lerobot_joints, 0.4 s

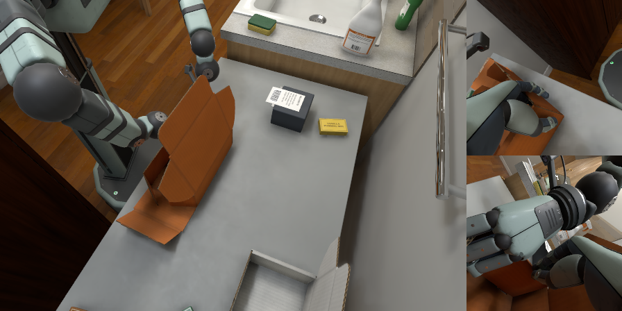R joints 95 51 19 110 -39 7 -120, 456 -183 93, 43 20 -88, 45 80 40, 0, tips 12 33 104, 18 41 105, 4 40 105, -11 38 102. L joints 78 -15 63 55 44 -28 -131, 376 -148 37, 0 13 -99, 52 85 11, 19, tips 11 -30 104, 23 -76 104, 4 -47 101, -9 -43 94. Torso joints 824. Base. Camera 593 -722 773, -7 53 -84, 99 13 0
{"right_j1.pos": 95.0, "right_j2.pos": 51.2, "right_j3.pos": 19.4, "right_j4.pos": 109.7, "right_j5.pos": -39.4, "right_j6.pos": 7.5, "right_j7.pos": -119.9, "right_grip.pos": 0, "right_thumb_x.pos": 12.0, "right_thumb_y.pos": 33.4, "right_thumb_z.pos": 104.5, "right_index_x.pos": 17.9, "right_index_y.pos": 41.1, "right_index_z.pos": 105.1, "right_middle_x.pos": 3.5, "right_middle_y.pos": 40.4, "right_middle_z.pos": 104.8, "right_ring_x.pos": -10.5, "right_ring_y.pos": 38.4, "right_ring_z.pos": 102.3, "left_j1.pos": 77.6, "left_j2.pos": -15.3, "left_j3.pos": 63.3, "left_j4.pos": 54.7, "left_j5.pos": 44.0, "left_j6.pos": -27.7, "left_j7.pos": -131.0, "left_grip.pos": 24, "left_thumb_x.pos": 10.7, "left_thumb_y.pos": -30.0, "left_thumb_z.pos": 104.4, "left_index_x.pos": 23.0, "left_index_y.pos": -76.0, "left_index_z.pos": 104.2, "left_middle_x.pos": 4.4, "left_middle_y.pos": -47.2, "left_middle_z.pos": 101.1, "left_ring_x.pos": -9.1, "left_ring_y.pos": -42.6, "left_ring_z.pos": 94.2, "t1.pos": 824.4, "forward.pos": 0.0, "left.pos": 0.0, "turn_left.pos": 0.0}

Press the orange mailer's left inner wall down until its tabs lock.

{"right_j1.pos": 93.4, "right_j2.pos": 50.3, "right_j3.pos": 19.6, "right_j4.pos": 108.2, "right_j5.pos": -39.0, "right_j6.pos": 7.6, "right_j7.pos": -119.4, "right_grip.pos": 0, "right_thumb_x.pos": 12.1, "right_thumb_y.pos": 36.5, "right_thumb_z.pos": 103.5, "right_index_x.pos": 18.4, "right_index_y.pos": 41.3, "right_index_z.pos": 105.2, "right_middle_x.pos": 3.6, "right_middle_y.pos": 39.6, "right_middle_z.pos": 104.4, "right_ring_x.pos": -10.5, "right_ring_y.pos": 38.6, "right_ring_z.pos": 102.3, "left_j1.pos": 75.8, "left_j2.pos": -13.8, "left_j3.pos": 67.2, "left_j4.pos": 55.2, "left_j5.pos": 46.1, "left_j6.pos": -23.1, "left_j7.pos": -130.4, "left_grip.pos": 5, "left_thumb_x.pos": 6.5, "left_thumb_y.pos": -37.3, "left_thumb_z.pos": 101.8, "left_index_x.pos": 22.1, "left_index_y.pos": -76.2, "left_index_z.pos": 104.3, "left_middle_x.pos": 4.4, "left_middle_y.pos": -46.0, "left_middle_z.pos": 100.4, "left_ring_x.pos": -9.0, "left_ring_y.pos": -39.9, "left_ring_z.pos": 92.7, "t1.pos": 823.7, "forward.pos": 0.1, "left.pos": 0.0, "turn_left.pos": 0.0}
